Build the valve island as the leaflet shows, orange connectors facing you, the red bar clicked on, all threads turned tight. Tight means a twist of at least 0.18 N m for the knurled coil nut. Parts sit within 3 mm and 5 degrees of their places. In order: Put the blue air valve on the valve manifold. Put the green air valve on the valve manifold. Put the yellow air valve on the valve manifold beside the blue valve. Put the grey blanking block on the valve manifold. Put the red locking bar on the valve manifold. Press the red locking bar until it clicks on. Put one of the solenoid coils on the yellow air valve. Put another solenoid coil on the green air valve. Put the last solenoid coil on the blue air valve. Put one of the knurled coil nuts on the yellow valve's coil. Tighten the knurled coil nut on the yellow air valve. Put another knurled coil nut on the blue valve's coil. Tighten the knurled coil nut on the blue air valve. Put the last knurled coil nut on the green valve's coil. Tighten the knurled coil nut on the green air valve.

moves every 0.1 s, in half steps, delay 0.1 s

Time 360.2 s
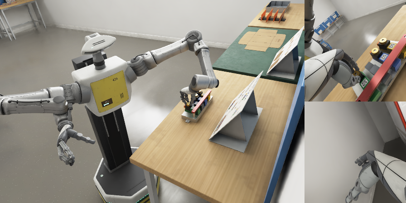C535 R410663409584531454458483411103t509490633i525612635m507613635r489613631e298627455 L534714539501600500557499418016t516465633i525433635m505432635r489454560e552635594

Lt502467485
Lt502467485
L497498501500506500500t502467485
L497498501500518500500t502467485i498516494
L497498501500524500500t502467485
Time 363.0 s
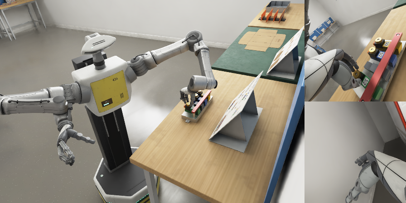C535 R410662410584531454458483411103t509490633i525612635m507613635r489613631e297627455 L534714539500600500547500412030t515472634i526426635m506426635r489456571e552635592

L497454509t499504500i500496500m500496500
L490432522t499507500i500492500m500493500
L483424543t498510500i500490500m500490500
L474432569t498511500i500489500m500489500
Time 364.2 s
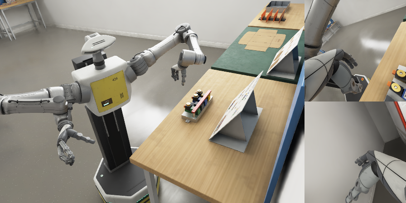C535 R410662410584531454458483411103t509490633i525612635m507613635r489613631e298627455 L524688566500600499547499412059t512487634i526411635m507411635r489456571e540631624

hold
hold
hold
hold
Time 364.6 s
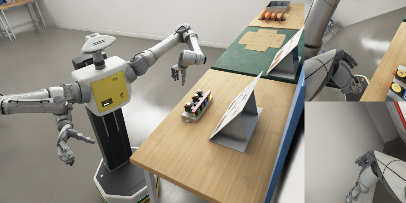C535 R410662410584531454458483411103t509490633i525612635m507613635r489613631e298627455 L524688566500600500547500412059t512487634i526411635m507411635r489456571e540631624

hold
hold
hold
hold
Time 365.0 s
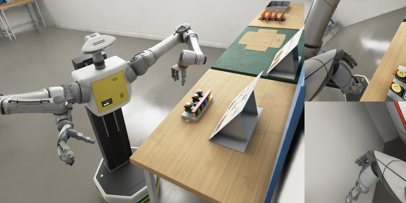C535 R410662410584531454458483411103t509490633i525612635m507613635r489613631e298627455 L524688566500600500547500412059t512487634i526411635m507411635r489456571e540631624

done
